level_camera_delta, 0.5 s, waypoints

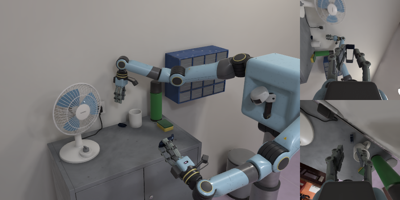R -186 686 1551, -11 99 1, 43 4 90, 39. L 47 598 930, -54 -35 76, 14 -93 -34, 25. Camera 870, -1 41 91, 100 1 0

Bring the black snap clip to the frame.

R501576500500500500500 L499575500500500500476
